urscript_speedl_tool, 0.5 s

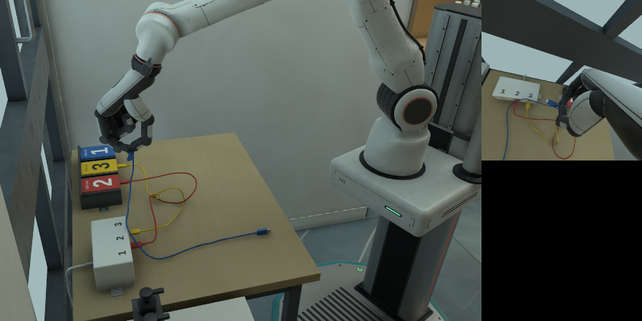R -227 564 949, 24 97 -10, -97 24 7, 0, tips 22 59 154, 26 75 158, 9 64 89, -14 61 79, -31 60 72. Base. Camera 773, 2 52 85, 100 -4 0

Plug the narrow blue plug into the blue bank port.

speedl(in_tool([-0.226, 0.071, 0.052, -0.07, 0.14, 0.91]), a=5)
rq_move(255)
set_thumb([0.000, 0.000, 0.000])
set_index([0.000, 0.000, 0.000])
set_middle([0.000, 0.000, 0.000])
set_ring([0.000, 0.000, 0.000])
set_little([0.000, 0.000, 0.000])
set_base([0.000, 0.000, 0.000])
